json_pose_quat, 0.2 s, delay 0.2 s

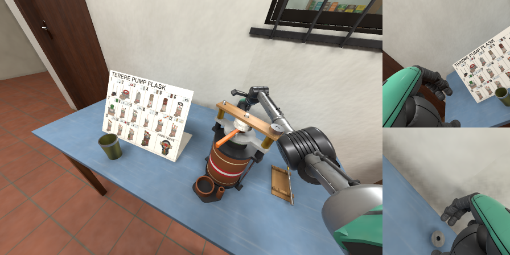R 707 -543 48, 0 0 -100, 88 -47 0, 48, tips 15 15 124, 24 78 126, 6 78 125, -10 40 66, -22 39 59. L 427 373 469, 29 -20 -94, -76 54 -35, 40, tips 15 -19 124, 24 -74 126, 6 -74 125, -10 -41 66, -21 -39 60. Base. Head -19 27. Camera 191 -29 469, 71 -29 -64, -31 -95 8
{"right": {"position": [0.707, -0.543, 0.048], "rotation": [0.001, -0.858, -0.513, 0.001], "gripper": 0.048, "thumb": [0.015, 0.015, 0.124], "index": [0.024, 0.078, 0.126], "middle": [0.006, 0.078, 0.125], "ring": [-0.010, 0.040, 0.066], "little": [-0.022, 0.039, 0.059]}, "left": {"position": [0.427, 0.373, 0.469], "rotation": [0.085, -0.452, 0.874, -0.157], "gripper": 0.040, "thumb": [0.015, -0.019, 0.124], "index": [0.024, -0.074, 0.126], "middle": [0.006, -0.074, 0.125], "ring": [-0.010, -0.041, 0.066], "little": [-0.021, -0.039, 0.060]}, "base": [0.000, 0.000, 0.000], "head": [-0.327, 0.474]}

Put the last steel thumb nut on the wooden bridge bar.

{"right": {"position": [0.705, -0.550, 0.022], "gripper": 0.047, "thumb": [0.015, 0.016, 0.124], "ring": [-0.010, 0.040, 0.065], "little": [-0.021, 0.039, 0.059]}, "left": {"index": [0.023, -0.074, 0.126]}}
